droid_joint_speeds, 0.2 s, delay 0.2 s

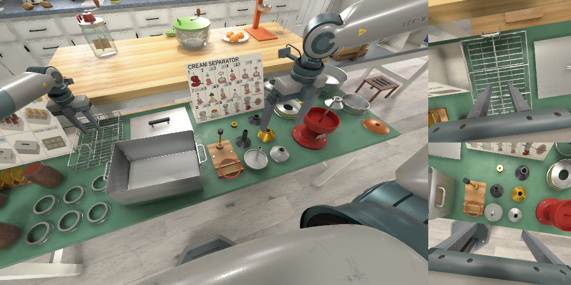R joints -26 124 21 133 -72 64 -127, 421 -363 260, 0 0 -100, 0 -100 0, 128. L joints 85 29 -97 46 -87 80 -163, 789 354 94, 0 0 -100, 0 -100 0, 45. Torso joints 694. Base. Camera 127 -25 652, 58 -19 -79, -32 -95 0

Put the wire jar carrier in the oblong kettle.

[0.00, 0.00, 0.00, 0.00, 0.00, 0.00, 0.00, 0.00, -0.05, -0.04, 0.01, -0.08, -0.01, -0.04, -0.04, 0.65, 0.000, 0.000, 0.000, 0.00]
